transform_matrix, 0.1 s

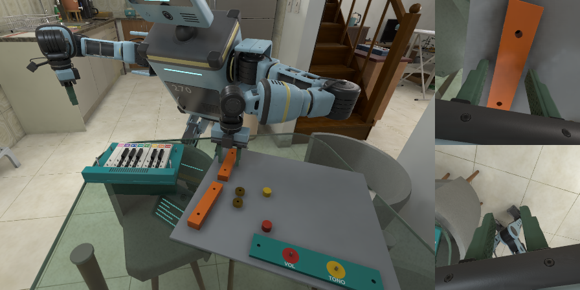R 419 -352 136, -1 0 -100, -47 -88 0, 32. L 385 285 33, -1 0 -100, -13 99 0, 47. Base. Camera 940 481 479, -77 -33 -55, -41 91 2
right matrix: 0.882 -0.471 -0.006 0.419 -0.471 -0.882 -0.001 -0.352 -0.004 0.004 -1.000 0.136; gripper: 0.032
left matrix: -0.991 -0.132 -0.012 0.385 -0.133 0.991 0.002 0.285 0.011 0.004 -1.000 0.033; gripper: 0.047
base: 0.000 0.000 0.000

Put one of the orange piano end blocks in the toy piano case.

left matrix: -0.991 -0.132 -0.011 0.385 -0.133 0.991 0.002 0.285 0.010 0.003 -1.000 0.034; gripper: 0.023
